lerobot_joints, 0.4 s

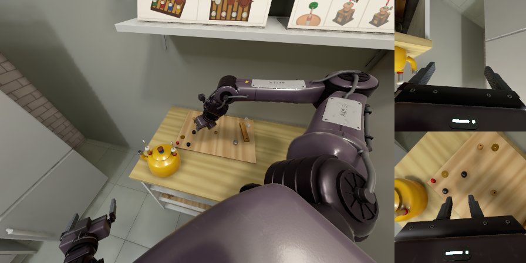R joints 117 78 -123 119 -61 -15 -53, 489 -334 160, 43 0 -90, 1 -100 0, 35. L joints -42 10 -3 133 0 -28 0, 426 202 86, 88 -9 -47, 16 98 9, 110. Torso joints 798. Base. Head -35 48. Camera 117 -47 648, 55 -38 -74, -57 -82 0
{"right_j1.pos": 116.5, "right_j2.pos": 77.7, "right_j3.pos": -123.4, "right_j4.pos": 119.2, "right_j5.pos": -60.6, "right_j6.pos": -15.0, "right_j7.pos": -53.1, "right_grip.pos": 32, "left_j1.pos": -42.2, "left_j2.pos": 10.3, "left_j3.pos": -3.1, "left_j4.pos": 132.7, "left_j5.pos": 0.1, "left_j6.pos": -28.0, "left_j7.pos": 0.2, "left_grip.pos": 100, "t1.pos": 798.1, "forward.pos": 0.0, "left.pos": 0.0, "turn_left.pos": 0.0, "pan.pos": -35.1, "tilt.pos": 48.0}

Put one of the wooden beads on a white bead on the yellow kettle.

{"right_j1.pos": 108.6, "right_j2.pos": 83.3, "right_j3.pos": -126.2, "right_j4.pos": 106.8, "right_j5.pos": -48.0, "right_j6.pos": -12.2, "right_j7.pos": -71.5, "right_grip.pos": 32, "left_j1.pos": -42.2, "left_j2.pos": 10.3, "left_j3.pos": -3.0, "left_j4.pos": 132.6, "left_j5.pos": 0.1, "left_j6.pos": -28.0, "left_j7.pos": 0.2, "left_grip.pos": 100, "t1.pos": 798.1, "forward.pos": -0.1, "left.pos": -0.1, "turn_left.pos": 0.0, "pan.pos": -35.0, "tilt.pos": 47.9}
